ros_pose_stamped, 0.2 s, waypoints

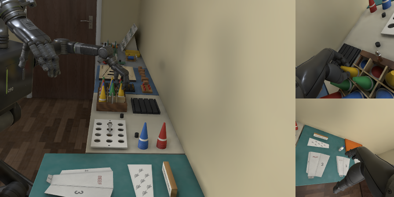R 400 -320 435, 0 0 -100, 99 -15 0, 96, tips 15 -12 123, 21 106 124, 4 106 125, -13 107 122, -28 104 102. L 452 467 118, 8 0 -100, -98 18 -8, 11, tips 15 -33 125, 24 -59 126, 6 -59 125, -10 -43 56, -22 -42 51. Base. Camera 819 -1018 680, -12 92 -38, 98 17 10
right_pose: {position: {x: 0.4000, y: -0.3200, z: 0.4351}, orientation: {x: -0.758, y: -0.652, z: -0.001, w: 0.001}}
right_gripper: {position: 0.0960}
right_thumb: {thumb_x: 0.0150, thumb_y: -0.0120, thumb_z: 0.1231}
right_index: {index_x: 0.0211, index_y: 0.1056, index_z: 0.1242}
right_middle: {middle_x: 0.0040, middle_y: 0.1063, middle_z: 0.1253}
right_ring: {ring_x: -0.0125, ring_y: 0.1067, ring_z: 0.1216}
right_little: {little_x: -0.0281, little_y: 0.1044, little_z: 0.1022}
left_pose: {position: {x: 0.4519, y: 0.4674, z: 0.1183}, orientation: {x: -0.641, y: 0.767, z: -0.024, w: 0.030}}
left_gripper: {position: 0.0113}
left_thumb: {thumb_x: 0.0146, thumb_y: -0.0328, thumb_z: 0.1246}
left_index: {index_x: 0.0239, index_y: -0.0592, index_z: 0.1259}
left_middle: {middle_x: 0.0060, middle_y: -0.0590, middle_z: 0.1250}
left_ring: {ring_x: -0.0100, ring_y: -0.0433, ring_z: 0.0558}
left_little: {little_x: -0.0219, little_y: -0.0419, little_z: 0.0510}
base: {forward: 0.0000, left: 0.0000, turn_left: 0.000}

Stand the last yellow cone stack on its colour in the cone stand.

right_pose: {position: {x: 0.4000, y: -0.3200, z: 0.4350}, orientation: {x: -0.758, y: -0.652, z: -0.001, w: 0.001}}
left_pose: {position: {x: 0.4523, y: 0.4670, z: 0.1174}, orientation: {x: -0.641, y: 0.767, z: -0.024, w: 0.031}}
left_gripper: {position: 0.0103}
left_thumb: {thumb_x: 0.0146, thumb_y: -0.0318, thumb_z: 0.1246}
left_index: {index_x: 0.0239, index_y: -0.0602, index_z: 0.1259}
left_middle: {middle_x: 0.0060, middle_y: -0.0600, middle_z: 0.1250}
left_ring: {ring_x: -0.0101, ring_y: -0.0435, ring_z: 0.0556}
left_little: {little_x: -0.0213, little_y: -0.0411, little_z: 0.0516}
